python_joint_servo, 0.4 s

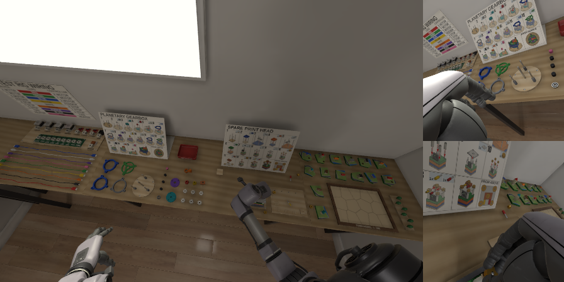R joints -16 -4 96 -42 -83 97, 290 -351 104, 0 0 -100, -3 -100 0, 7, tips 13 36 123, 21 56 125, 5 59 125, -12 43 56, -28 40 51. L joints -19 19 133 11 -76 14, 370 320 271, 0 0 -100, -100 0 0, 96, tips 15 12 123, 26 -105 124, 5 -106 125, -16 -106 122, -40 -102 103. Torso joints 762. Base. Head -28 58. Camera 221 -32 961, 47 -25 -85, -47 -88 0
right.servo_j([-0.284, -0.077, 1.675, -0.726, -1.441, 1.695])
right.gripper.move(0.007)
right.move_thumb(0.013, 0.036, 0.123)
right.move_index(0.021, 0.056, 0.125)
right.move_middle(0.005, 0.059, 0.125)
right.move_ring(-0.012, 0.043, 0.056)
right.move_little(-0.028, 0.040, 0.051)
left.servo_j([-0.332, 0.336, 2.328, 0.191, -1.328, 0.236])
left.gripper.move(0.096)
left.move_thumb(0.015, 0.012, 0.123)
left.move_index(0.026, -0.105, 0.124)
left.move_middle(0.005, -0.106, 0.125)
left.move_ring(-0.016, -0.106, 0.122)
left.move_little(-0.040, -0.102, 0.103)
torso.move(0.762)
base.move(0.000, 0.000, 0.000)
head.move(-0.488, 1.013)

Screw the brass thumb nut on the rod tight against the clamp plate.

right.servo_j([-0.265, -0.079, 1.660, -0.721, -1.486, 1.754])
right.gripper.move(0.000)
right.move_thumb(0.021, 0.071, 0.105)
right.move_index(0.020, 0.039, 0.117)
right.move_middle(0.005, 0.040, 0.115)
right.move_little(-0.027, 0.040, 0.051)
